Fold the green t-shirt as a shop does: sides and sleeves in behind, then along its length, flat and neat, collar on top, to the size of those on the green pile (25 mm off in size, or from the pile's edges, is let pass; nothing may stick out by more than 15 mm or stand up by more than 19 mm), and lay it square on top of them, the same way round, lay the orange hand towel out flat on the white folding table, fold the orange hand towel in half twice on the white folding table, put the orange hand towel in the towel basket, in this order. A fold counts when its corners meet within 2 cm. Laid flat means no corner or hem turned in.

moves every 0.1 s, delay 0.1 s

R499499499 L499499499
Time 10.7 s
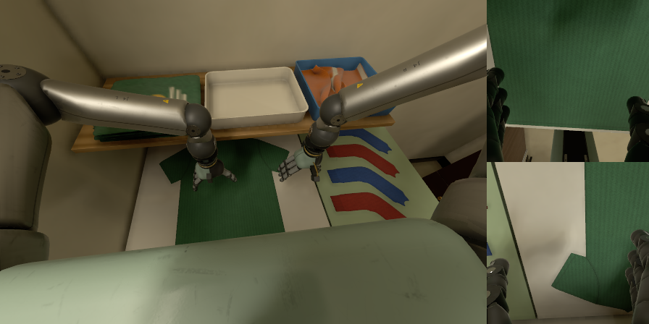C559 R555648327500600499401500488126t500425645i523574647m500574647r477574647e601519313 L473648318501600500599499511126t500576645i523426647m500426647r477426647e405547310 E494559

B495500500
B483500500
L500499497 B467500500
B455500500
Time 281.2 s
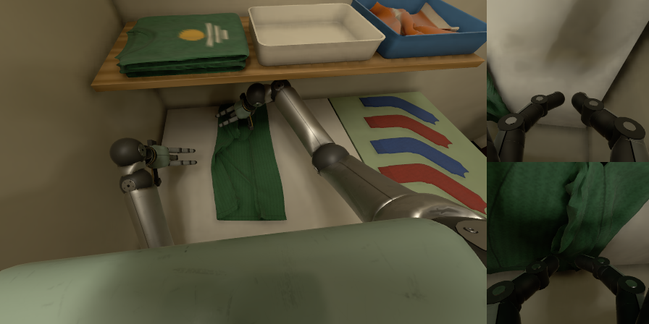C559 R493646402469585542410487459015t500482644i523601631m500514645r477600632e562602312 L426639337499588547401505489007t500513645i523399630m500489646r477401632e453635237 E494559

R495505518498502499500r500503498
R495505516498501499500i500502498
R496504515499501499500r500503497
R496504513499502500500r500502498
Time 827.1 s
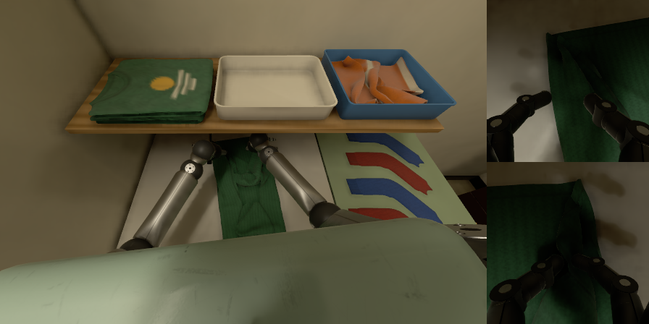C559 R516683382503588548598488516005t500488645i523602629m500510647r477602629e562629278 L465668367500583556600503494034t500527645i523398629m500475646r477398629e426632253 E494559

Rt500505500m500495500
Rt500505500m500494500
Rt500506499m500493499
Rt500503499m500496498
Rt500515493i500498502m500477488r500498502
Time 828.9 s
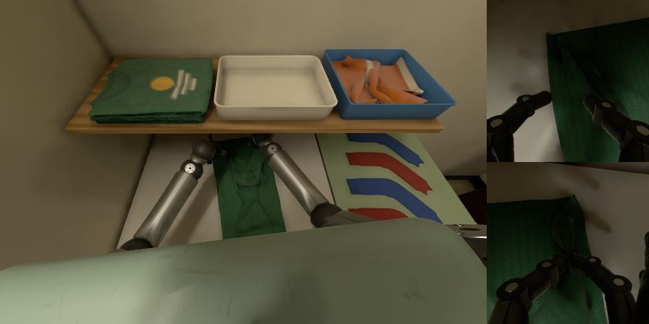C559 R518674385500586551598491515000t500491646i523585642m500508648r477587641e563629277 L465668367500583556600503494034t500527645i523398629m500475646r477398629e426632253 E494559

R508485507503500502500r500498501
R509486508503500502500r500498501
R510489508502500501500
R510489510502500501500
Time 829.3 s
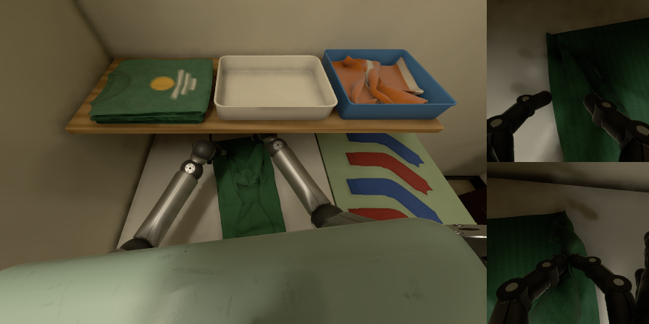C559 R521669388498585553599493515000t500491646i523585642m500508648r477583643e563629276 L465668367500583556600503494034t500527645i523398629m500475646r477398629e426632253 E494559

R510491510502500502500r500498501
R510492509502500502500
R507494506e502498503
R503497502501500500500e503498503
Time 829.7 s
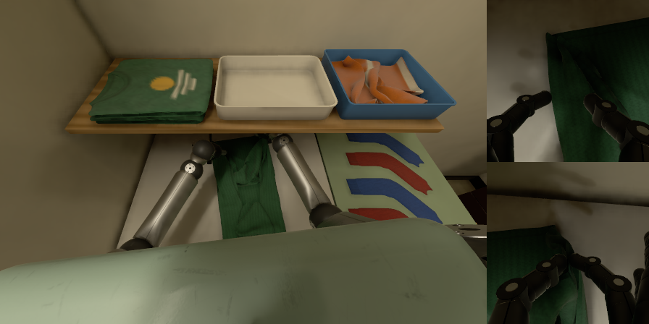C559 R526665392496583556599495515000t500491646i523585642m500508648r477581644e562629277 L465668367500583556600503494034t500527645i523398629m500475646r477398629e426632253 E494559

hold
R500499499
hold
hold
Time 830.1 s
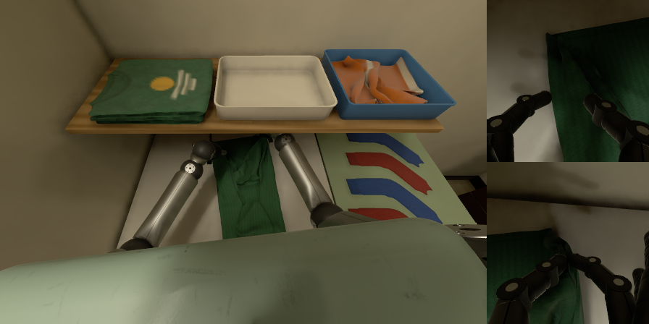C559 R527664393496583556599494515000t500491646i523585642m500508648r477581644e562629277 L465668367500583556600503494034t500527645i523398629m500475646r477398629e426632253 E494559

hold
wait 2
R508500501
R516502502499499500500
R519504503498499500500
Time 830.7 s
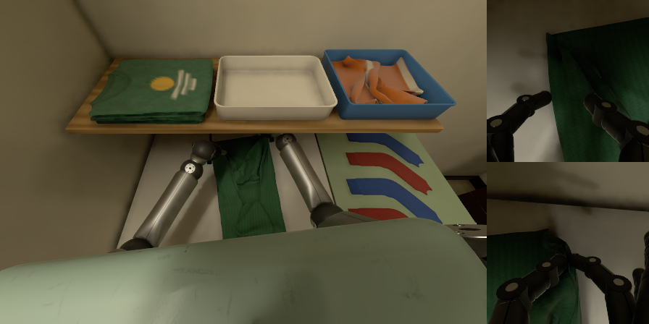C559 R529665394496583556599494515000t500491646i523585642m500508648r477581644e563629277 L465669367500583556600503494034t500527645i523398629m500475646r477398629e427632253 E494559

R519506503498500500500
R519508502
R518511500498500499500
R516513499498500498500
